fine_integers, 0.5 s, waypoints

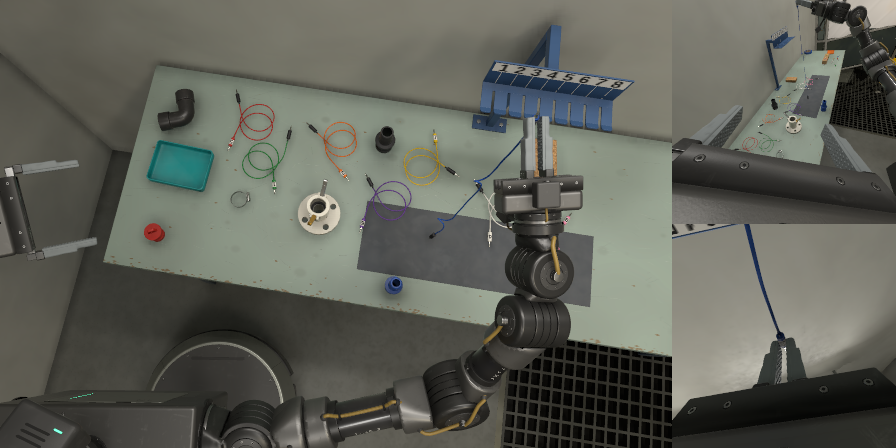R 541 -694 591, 93 8 35, -6 100 -5, 8. L 445 -19 504, 31 -88 -36, -91 -17 -37, 110. Base. Camera 242 -413 1251, 23 0 -97, 1 -100 0
54105,-69354,59132,-845,12084,211,844,44451,-1895,50372,15463,-16600,14257,11000,0,0,0

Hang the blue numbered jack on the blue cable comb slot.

60414,-75312,43776,331,12205,-539,0,44451,-1890,50372,15459,-16599,14257,11000,22,-1,0
